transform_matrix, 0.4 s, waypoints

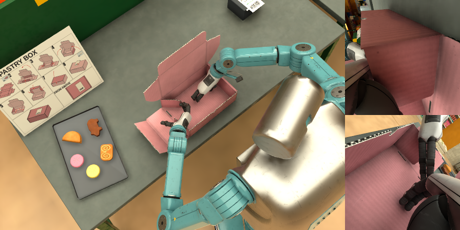R 521 -49 18, 15 1 -99, -1 100 1, 60, tips 15 10 124, 20 86 125, 5 84 125. L 519 120 48, 81 5 -58, -6 100 0, 96, tips 15 10 124, 20 -104 125, 4 -99 126. Base. Camera -55 454 1527, 35 -20 -91, -61 -79 -6
right matrix: -0.989 -0.009 0.147 0.521 -0.007 1.000 0.014 -0.049 -0.148 0.013 -0.989 0.018; gripper: 0.060; thumb: 0.015 0.010 0.124; index: 0.020 0.086 0.125; middle: 0.005 0.084 0.125
left matrix: -0.577 -0.058 0.814 0.519 -0.031 0.998 0.049 0.120 -0.816 0.003 -0.578 0.048; gripper: 0.096; thumb: 0.015 0.010 0.124; index: 0.020 -0.104 0.125; middle: 0.004 -0.099 0.126
base: 0.000 0.000 0.000

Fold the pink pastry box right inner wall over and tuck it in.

right matrix: -0.990 -0.014 0.144 0.519 -0.013 1.000 0.002 -0.052 -0.144 0.000 -0.990 0.004; gripper: 0.059; thumb: 0.016 0.013 0.124; index: 0.022 0.087 0.125
left matrix: -0.651 -0.057 0.757 0.513 -0.036 0.998 0.044 0.120 -0.758 0.002 -0.652 0.054; gripper: 0.086; thumb: 0.015 0.002 0.124; index: 0.021 -0.096 0.125; middle: 0.004 -0.096 0.125
